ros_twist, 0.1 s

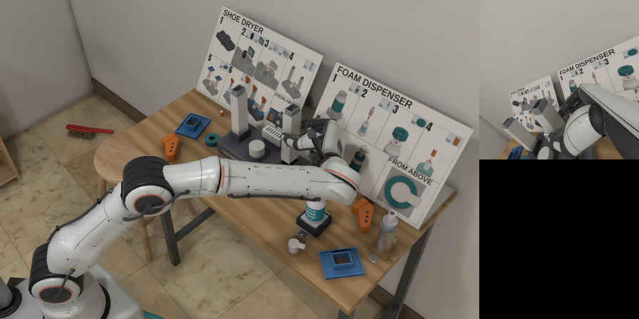R 720 -155 998, 1 90 -43, 100 -1 0, 19, tips 23 39 176, 23 93 178, 9 64 89, -14 61 79, -31 60 72. Base. Camera -96 -792 1966, 48 50 -72, 70 -72 -3

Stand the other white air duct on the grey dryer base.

twist: {linear: {x: -0.008, y: 0.006, z: -0.024}, angular: {x: 0.00, y: 0.00, z: 0.00}}
gripper: {position: 0.004}
thumb: {thumb_x: 0.000, thumb_y: 0.000, thumb_z: 0.000}
index: {index_x: 0.000, index_y: 0.000, index_z: 0.000}
middle: {middle_x: 0.000, middle_y: 0.000, middle_z: 0.000}
ring: {ring_x: 0.000, ring_y: 0.000, ring_z: 0.000}
little: {little_x: 0.000, little_y: 0.000, little_z: 0.000}
cmd_vel: {linear: {x: 0.000, y: 0.000}, angular: {z: 0.00}}
